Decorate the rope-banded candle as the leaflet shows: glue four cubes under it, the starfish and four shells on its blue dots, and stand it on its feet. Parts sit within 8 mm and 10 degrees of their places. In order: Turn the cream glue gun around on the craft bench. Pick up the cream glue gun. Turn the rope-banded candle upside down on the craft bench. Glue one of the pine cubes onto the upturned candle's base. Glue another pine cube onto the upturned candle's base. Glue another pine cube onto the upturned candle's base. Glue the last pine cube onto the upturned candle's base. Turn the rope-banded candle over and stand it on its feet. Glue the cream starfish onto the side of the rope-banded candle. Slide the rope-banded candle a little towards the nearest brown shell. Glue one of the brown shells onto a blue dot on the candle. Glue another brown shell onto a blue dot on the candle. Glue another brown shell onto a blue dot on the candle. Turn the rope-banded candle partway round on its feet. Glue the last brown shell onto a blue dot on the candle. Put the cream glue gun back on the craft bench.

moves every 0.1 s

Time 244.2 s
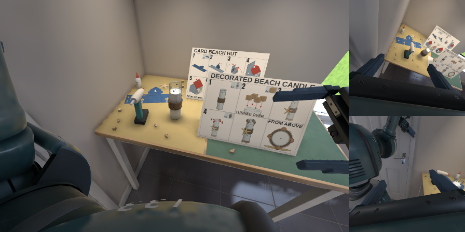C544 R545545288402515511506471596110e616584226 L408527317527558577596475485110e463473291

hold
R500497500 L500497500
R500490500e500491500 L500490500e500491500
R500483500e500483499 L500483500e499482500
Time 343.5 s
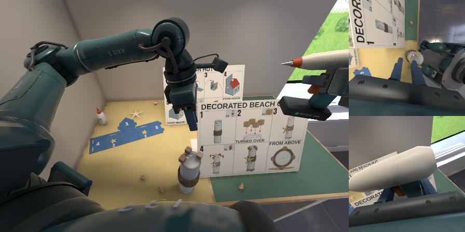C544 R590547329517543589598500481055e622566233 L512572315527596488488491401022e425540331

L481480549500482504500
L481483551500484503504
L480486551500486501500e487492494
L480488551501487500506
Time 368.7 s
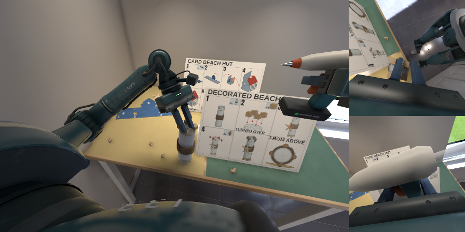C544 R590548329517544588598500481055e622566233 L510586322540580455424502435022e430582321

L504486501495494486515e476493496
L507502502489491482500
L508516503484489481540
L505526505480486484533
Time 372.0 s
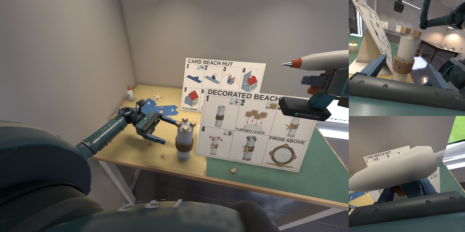C544 R590548329517544588598500481055e622566233 L497608337590500456456498410099e415601294

L508508496
L517516492500500500496
L522519490
L524518489500500500497
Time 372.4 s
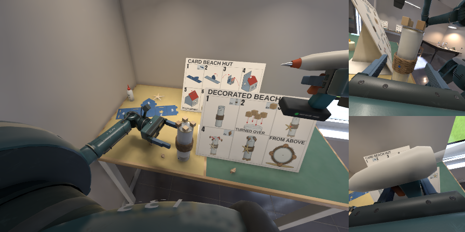C544 R590548329517544588598500481055e622566234 L502613334590500456456498410095e418604293

L525515488
L526512487
L525507488
L522504490
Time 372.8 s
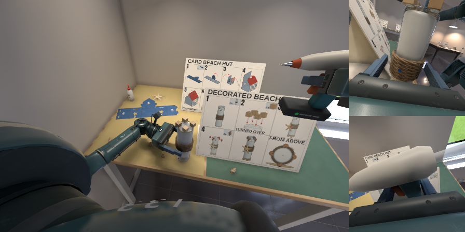C544 R590548329517544588598500481055e622566234 L513618329590500456456498410092e424607291

L513502493
L504501497500500500497
hold
L500500500500500500473
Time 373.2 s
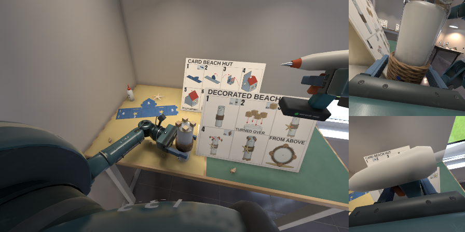C544 R590548329517544588598500481055e622566234 L517619328590500456456498410089e425608290

hold
hold
L499500500
hold
hold
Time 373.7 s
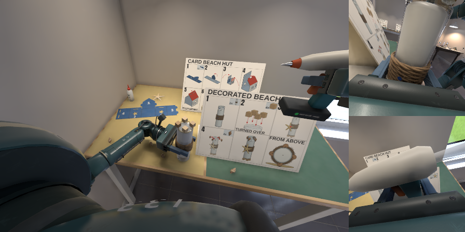C544 R590548329517544588598500481055e622566233 L517619328590500456456498410071e426608290

L500491500500500502492
L500483500499498505500
L503481501496493512500
L505486499493488520500
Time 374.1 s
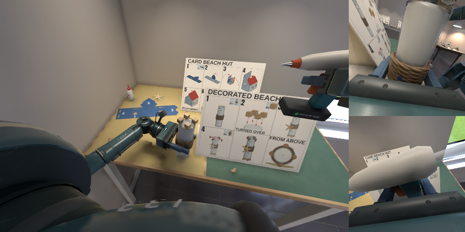C544 R590548329517544588598500481055e622566233 L517614328591507459460492409071e421606290

L508486496488485523500
L511484493485482522500
L514481489481480518500e481485504
L515479486479479514500
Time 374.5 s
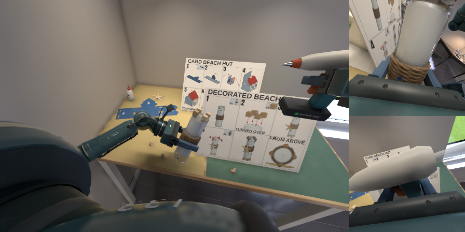C544 R590548329517544588598500481055e622566233 L522608325593530478490463408071e411599292

L515480485476480510500
L514481485474481507500
L513484485472482505500
L511486484471482503500e507508493
